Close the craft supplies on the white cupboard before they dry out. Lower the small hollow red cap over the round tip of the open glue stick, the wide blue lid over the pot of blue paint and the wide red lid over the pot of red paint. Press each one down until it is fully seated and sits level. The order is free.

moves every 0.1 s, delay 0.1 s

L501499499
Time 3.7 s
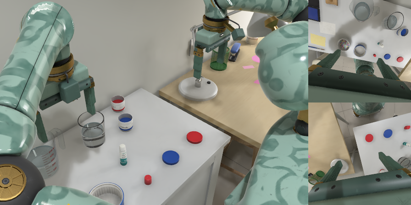C537 R541612442500600500432500426110e610575456 L455603370500600501568500573110e458568300

R501496499e502493497 L501496499e505489499
R502488498e505480493 L501488499e510478496
R503479497501500501500e507469489 L503478498501500501500e512472496
R502474498e506467488 L503474498e512471498
R500474500e503469489 L500475499e511473500
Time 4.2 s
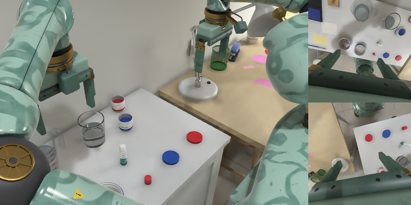C537 R542604441500600501432500426110e613563452 L455595369499600501568500573110e463557299

R499478501e502471490 L499478501e509476501
R499484501e501475492 L499484501e506480502
R500492501500500500500e500483496 L499493500500500500500e503487501
Re499493498
R499501500 L499501501
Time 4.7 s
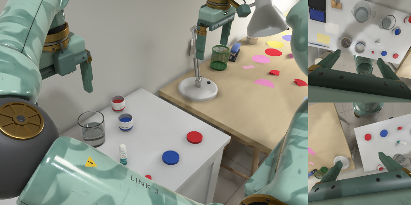C537 R542597442500600501432500426110e613552448 L455588370499600501568500573110e466548300

hold
R501498499500500500500 L501498500500500500500
R502498499500500500466
R500502499500497500500 L499499497
R499508497501493500500 L495499494
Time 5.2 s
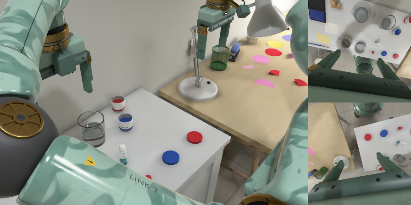C537 R541598442500600500434500425076e613552449 L455588370499600501568500573110e466548300

R498518494504483500500 L490499489
R496527492507470501500 L485499483
R495532491509460500500 L483499480
R496532491511454498500 L484499481
R496530492512453496500 L488499486
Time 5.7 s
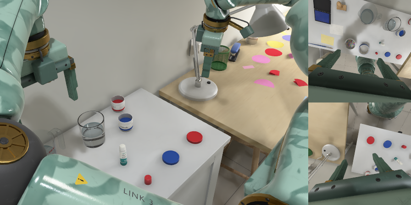C537 R539612438497599513488513402076e610563453 L447588361500600501568500573110e464550293

R496528492512453494500 L493499491
R496527492513453492500 L497500495
R496527493513454491500 L499500498
R496527493514454489500
R497527493514454486500
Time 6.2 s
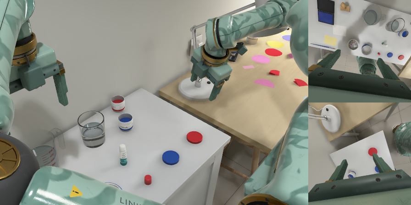C537 R537628434492594533571529436076e602575456 L444588359499600501568500573110e464551291

R496528492515455484500
R496531492516457483500e480529500
R496535491515459483500
R496539491514462482500
R497537491511473486500
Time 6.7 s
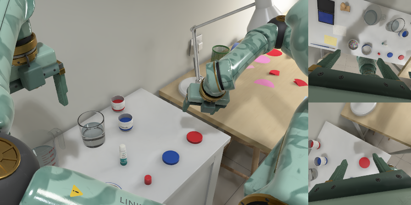C537 R534647429487586550599506516076e590591455 L444588359499600501568500573110e464551291

R498533493505488494500
R500524496
R501514498
R500507499
R500503499
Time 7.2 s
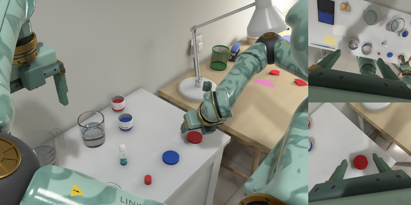C537 R533658427486584552597499526076e587600453 L445588359499600501568500573110e464551291

hold
R501500500
R500500500
hold
hold
hold
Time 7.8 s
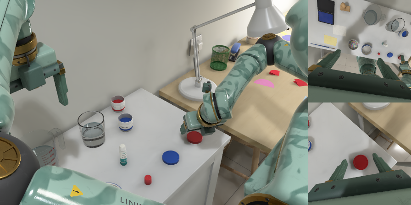C537 R533659427486584552597500526076e587600453 L444588359499600501568500573110e464551291

hold
hold
R501499499 L501498499
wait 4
R501501499
R501503498501500501500
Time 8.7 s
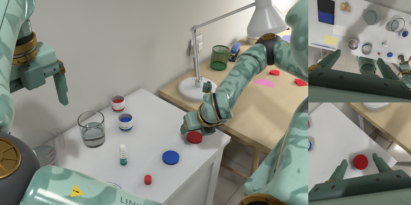C537 R533659427486584552597500526076e587600453 L445588359499600501568500573110e464551291

R500504498
R500505499500500500500
R501505499
R501504499
R500504500
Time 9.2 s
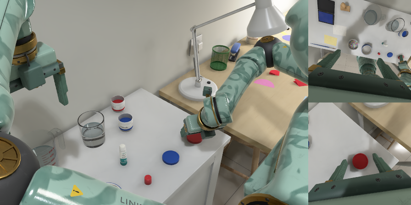C537 R533662426486584553597500526076e587602452 L445588359499600501568500573110e464551291

R500505500
R501505500
R501505500
R500505500
R500505500e501508499
